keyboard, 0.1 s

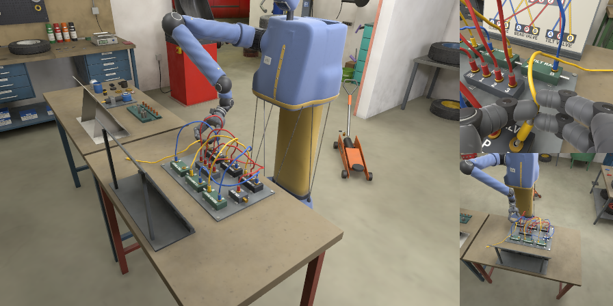R -128 741 1351, -44 49 -75, -86 0 51, 0, tips 0 -10 159, 15 8 162, -15 8 159. Base. Camera 830, 1 51 86, 100 -1 0

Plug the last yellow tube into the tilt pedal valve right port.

-
